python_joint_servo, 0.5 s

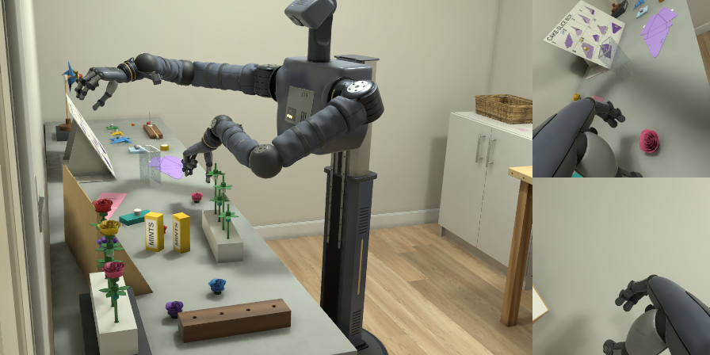R joints 90 61 -78 103 38 -44 42, 686 -279 383, 64 -6 -77, 75 28 60, 50, tips 15 14 124, 24 79 126, 6 79 125, -10 40 66, -22 39 60. L joints 63 -8 -89 97 42 -63 31, 332 -259 105, 4 -6 -100, -27 96 -7, 74, tips 15 -2 125, 24 -91 126, 6 -91 126, -10 -40 66, -22 -39 60. Torso joints 707. Base. Camera 1362 1549 732, -56 -77 -29, -81 58 2
right.servo_j([1.567, 1.057, -1.363, 1.799, 0.662, -0.761, 0.741])
right.gripper.move(0.050)
right.move_thumb(0.015, 0.014, 0.124)
right.move_index(0.024, 0.079, 0.126)
right.move_middle(0.006, 0.079, 0.125)
right.move_ring(-0.010, 0.040, 0.066)
right.move_little(-0.022, 0.039, 0.060)
left.servo_j([1.091, -0.131, -1.546, 1.694, 0.732, -1.091, 0.545])
left.gripper.move(0.074)
left.move_thumb(0.015, -0.002, 0.125)
left.move_index(0.024, -0.091, 0.126)
left.move_middle(0.006, -0.091, 0.126)
left.move_ring(-0.010, -0.040, 0.066)
left.move_little(-0.022, -0.039, 0.060)
torso.move(0.707)
base.move(0.000, 0.000, 0.000)

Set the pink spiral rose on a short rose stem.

right.servo_j([1.567, 1.058, -1.363, 1.798, 0.663, -0.759, 0.740])
right.move_little(-0.021, 0.039, 0.060)
left.servo_j([1.058, -0.226, -1.583, 1.525, 0.786, -1.059, 0.475])
left.move_thumb(0.015, -0.001, 0.124)
left.move_middle(0.006, -0.092, 0.126)
left.move_little(-0.021, -0.039, 0.059)
